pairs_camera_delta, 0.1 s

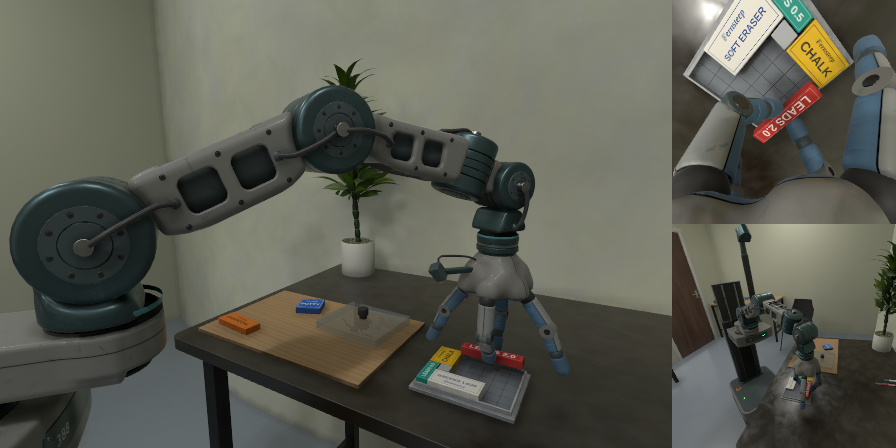R 250 199 634, 2 98 17, 57 -15 81, 13, tips 0 -15 158, 98 0 156, 0 17 158, -97 0 156. Camera 355, -2 -99 -17

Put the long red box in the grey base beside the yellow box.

position x=+0 y=+4 z=+0 rotation rx=+0.3 ry=+0.0 rz=+0.0 grip=-13 thumb thumb_x=+0 thumb_y=+6 thumb_z=-3 index index_x=+0 index_y=+0 index_z=+0 middle middle_x=+0 middle_y=-11 middle_z=-5 ring ring_x=-1 ring_y=+0 ring_z=+0
